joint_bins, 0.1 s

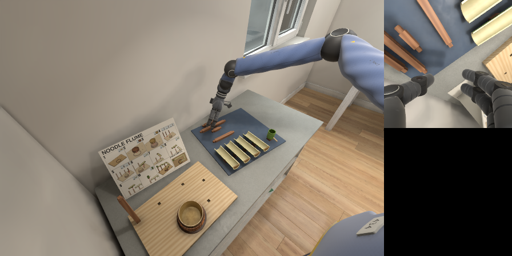R joints 98 45 -117 84 -52 25 1, 876 -288 935, 3 42 -91, -68 67 29, 52, tips 0 -38 177, 15 36 178, -15 37 178. Torso joints 757. Base. Camera 279 275 1678, 59 -41 -69, -62 -78 -7

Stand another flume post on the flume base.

132 124 119 120 126 128 103 87 128 128 128 128 128 128 128 128 128 127 128 128 128
